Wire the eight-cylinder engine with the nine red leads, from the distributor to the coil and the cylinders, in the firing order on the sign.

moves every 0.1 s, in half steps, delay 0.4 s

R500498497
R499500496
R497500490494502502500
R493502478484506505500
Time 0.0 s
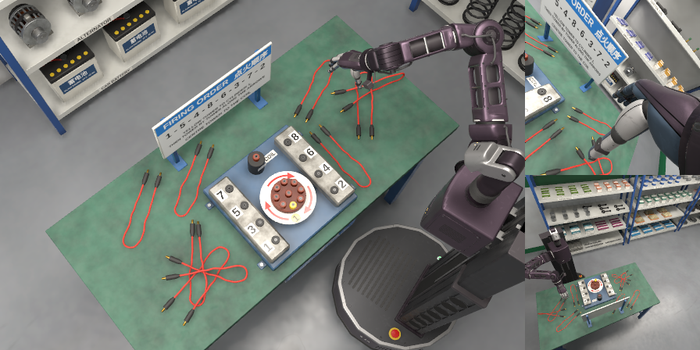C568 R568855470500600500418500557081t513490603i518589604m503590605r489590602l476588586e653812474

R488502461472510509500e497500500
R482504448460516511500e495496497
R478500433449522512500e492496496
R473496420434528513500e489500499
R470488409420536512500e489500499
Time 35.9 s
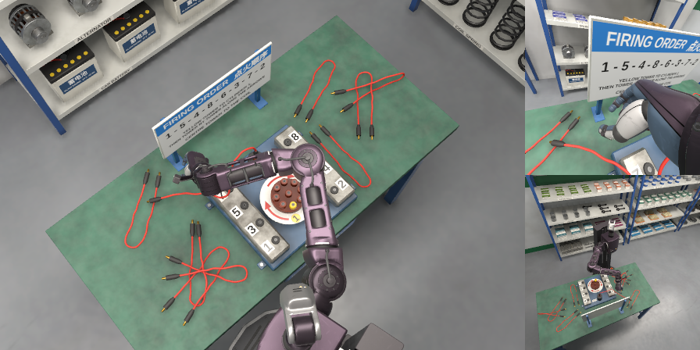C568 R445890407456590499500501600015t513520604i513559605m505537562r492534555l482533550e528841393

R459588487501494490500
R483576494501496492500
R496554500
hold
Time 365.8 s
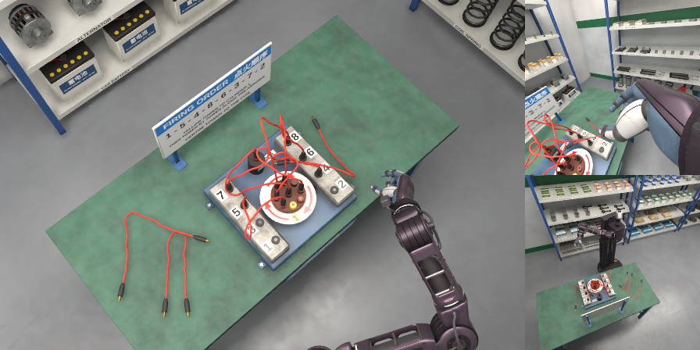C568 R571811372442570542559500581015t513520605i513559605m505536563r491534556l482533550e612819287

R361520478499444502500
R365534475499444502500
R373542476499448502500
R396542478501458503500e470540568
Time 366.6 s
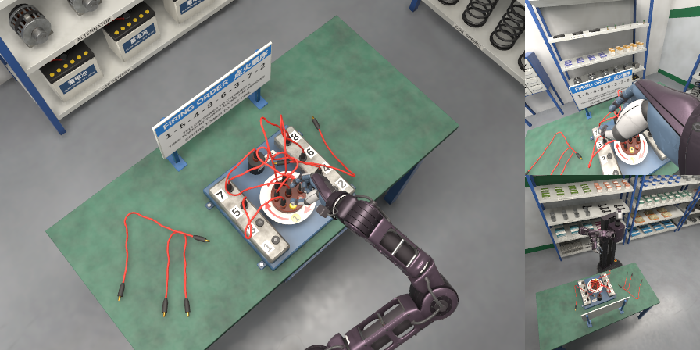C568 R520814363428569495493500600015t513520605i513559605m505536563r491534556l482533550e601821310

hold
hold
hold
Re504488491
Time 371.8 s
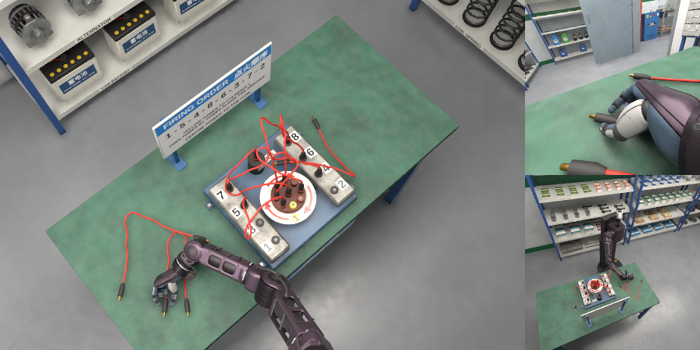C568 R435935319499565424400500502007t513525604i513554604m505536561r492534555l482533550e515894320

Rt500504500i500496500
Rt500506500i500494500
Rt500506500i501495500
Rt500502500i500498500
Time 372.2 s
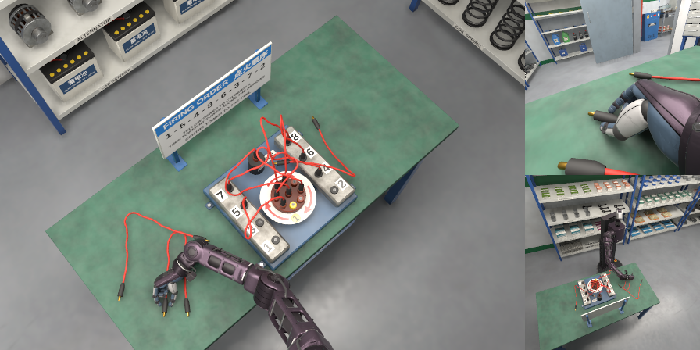C568 R435935319499565424400500502010t513524605i513556605m505536562r492534556l482533550e515894320

Rt500509497i501492497m500500499r500500499l500500499
Rt501515495i502485495m500500497r500500497l500500498
Rt502518494i503483494
Rm500500497l500500498
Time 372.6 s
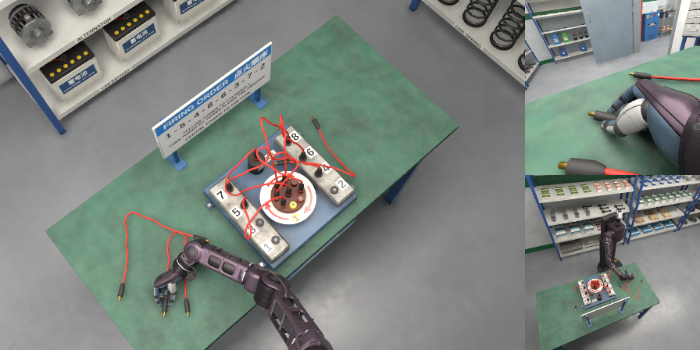C568 R435935319499565424400500502004t513528605i513553606m505536562r492534556l482533550e515894320

Rm500500497r500500498l500500498
Rr500500498
Rt501517494m500500497r500500498l500500498
hold
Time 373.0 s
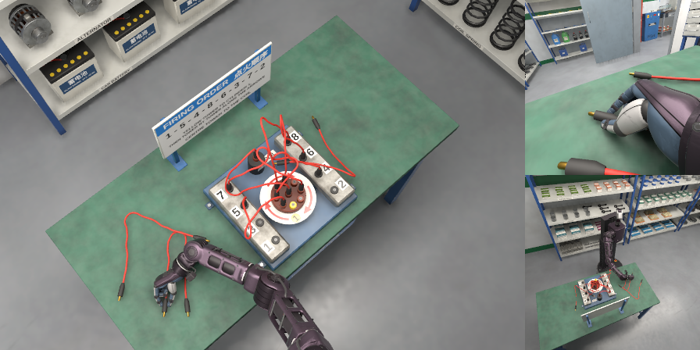C568 R435935319499565424400500502002t513529605i513551605m505536559r492534553l482533548e515894320

Rm500500497r500500498l500501498
hold
hold
R503500497m500501498r500501498l500501498
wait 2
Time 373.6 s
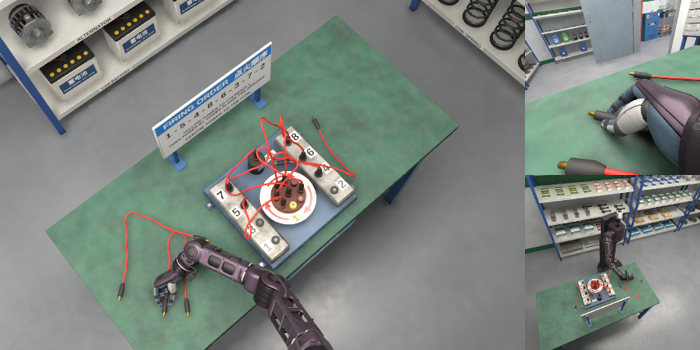C568 R435935319499565424400500502002t513529605i513551606m505537554r492533550l482534545e514894320

hold
Rr500501499
hold
hold
hold
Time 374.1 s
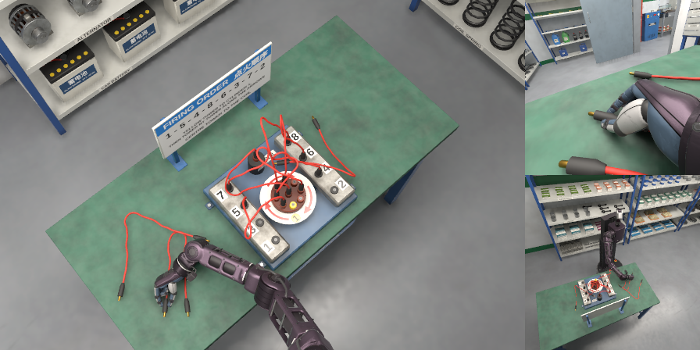C568 R435935319499565424400500502003t513529605i513551606m505538553r492535547l482535543e515894320

hold
Rr499501499
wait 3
R499474497502500501500
R503444497504498500500t502524490i504477490
R519414497511494500500t503530485i505471485
R542400495520490500500t504530485
R571398492528484501500e587456556
R594400489534480502500i505471485e603436563
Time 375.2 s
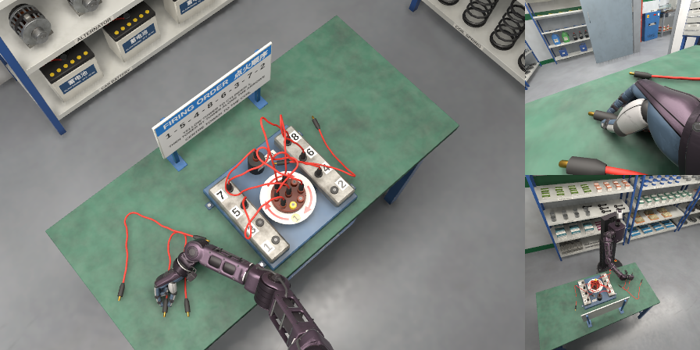C568 R435933319499566425400500502003t513529605i513551606m505538553r491536547l482535543e517893322

R608404489536478503500e608428557
R610404488538478504500e604420546
R610404488537478505500e602412537
R612406489536478507500e601408525
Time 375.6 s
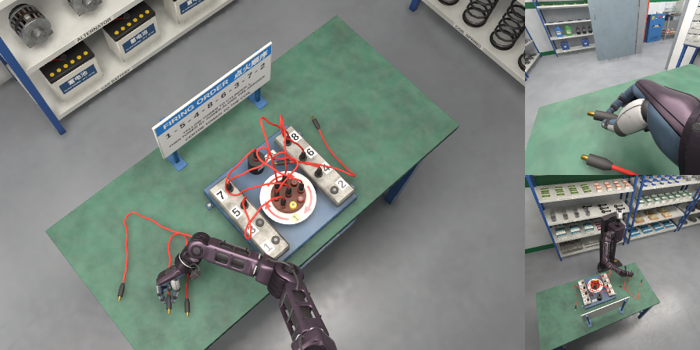C568 R444915319504576435400500495002t512530604i514551606m505538553r491536547l482535543e532886332

R613408493536478507500
R613410498537478510500
R613412502539476511500
R616416510540476513500
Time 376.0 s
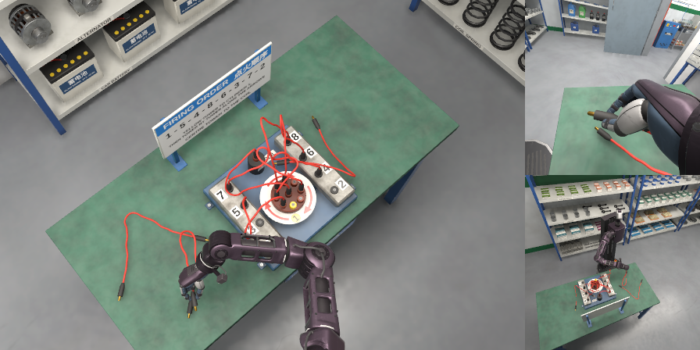C568 R465898318508590457402500481002t512530604i513551606m505538553r491536547l482535543e552870339

R616420521541474516500
R617428532543474517500e632342405
R617436548544472520500
R614448564542472523500
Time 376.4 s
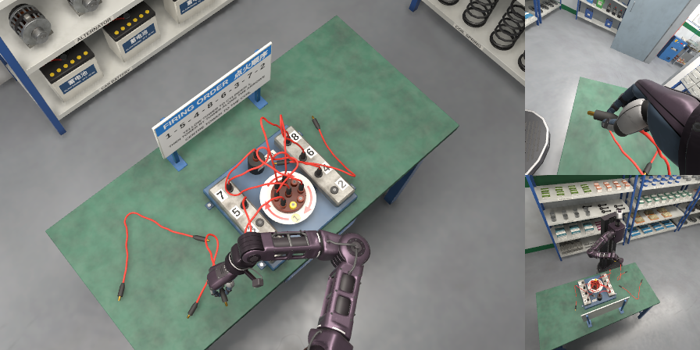C568 R487881319506598482405500467002t512530604i513551606m505538553r491536547l482535543e573850337

R608464583541472525500
R597482598541474527500
R585502610542474529500
R568524613542474529500
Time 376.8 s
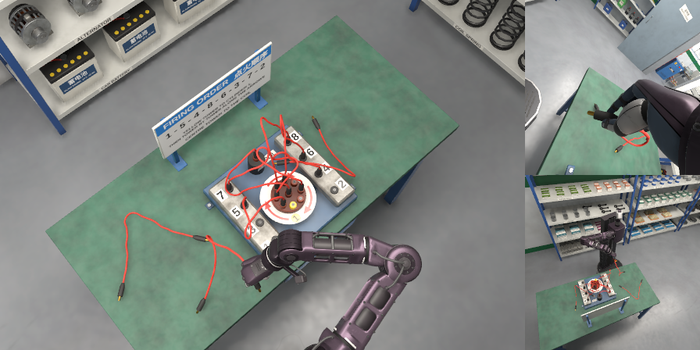C568 R509869327495599510412500452002t512530604i513551606m505538553r491536547l482535543e596826318

R533558607538474528500
R497588595532478525500
R463606578525482522500
R446610563521486518500
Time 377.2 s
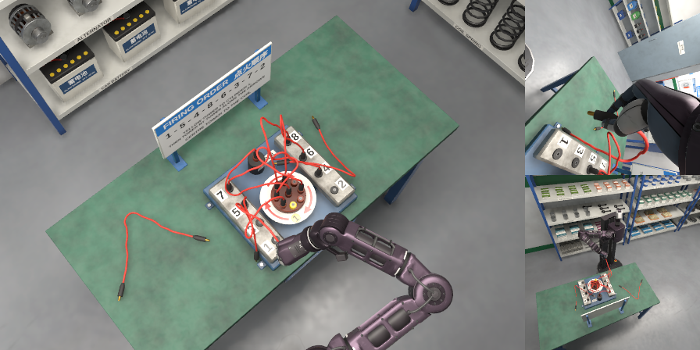C568 R526866346472590532422498437002t512530604i513551606m505538553r491536547l482535543e606831307

R438604551516490514500
R439594547513492510500
R440580546510494507500
R444566543508494506500
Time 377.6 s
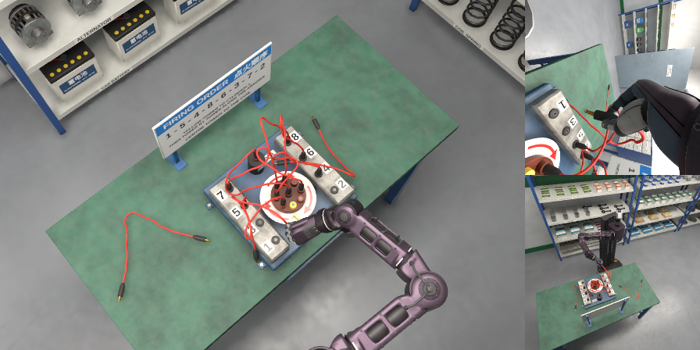C568 R525881363452577543432499427002t512530604i513551606m505538553r491536547l482535543e602841315

R451554537506496505500
R460542530505498504500
R475524517
R489508506
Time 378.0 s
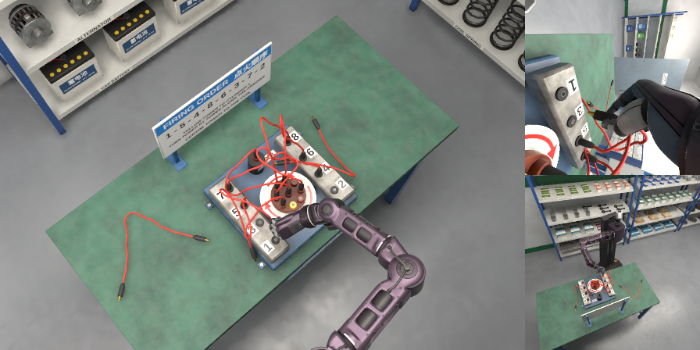C568 R514898372445570545436500423002t512530604i513551606m505538553r491536547l482535543e591846326

Rt503529486
hold
hold
hold
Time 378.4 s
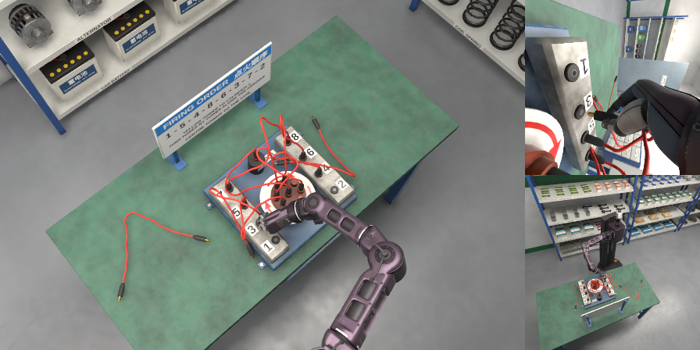C568 R508906378442567546438500422002t512530604i513551606m505538553r491536547l482535543e585848331

hold
hold
Rt508529486
hold
